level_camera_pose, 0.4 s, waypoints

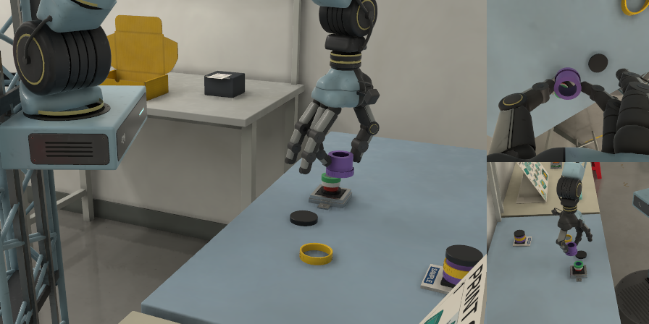R 198 383 1160, 1 100 0, -93 1 -37, 43, tips 0 -35 176, 30 95 176, 0 32 178, -30 96 176. Camera 507, 0 33 94, 100 -1 0
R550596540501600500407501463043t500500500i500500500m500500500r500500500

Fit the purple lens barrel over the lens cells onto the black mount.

R548598554501600501413501451029t500515496m500477493r500499500
